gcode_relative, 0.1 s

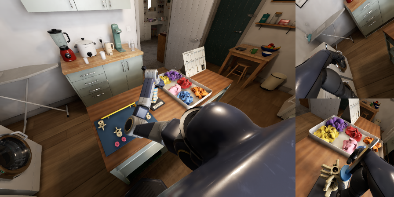R 539 -507 1035, 29 0 -96, -1 -100 0, 33, tips 15 14 109, 15 80 110, 6 43 74, -10 41 64, -22 40 58. L 494 348 1273, 0 0 -100, -100 0 0, 96, tips 15 12 123, 21 -106 124, 4 -106 125, -13 -107 122, -28 -104 102. Base. Head -40 45. Camera 94 -52 1537, 54 -46 -70, -64 -76 0

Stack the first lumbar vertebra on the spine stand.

T1 G91 G1 X-1.2 Y0.3 Z4.3 A0.0 B0.0 C0.0 S33.2
T1 M100 (ring) 0.0 0.0 1.0
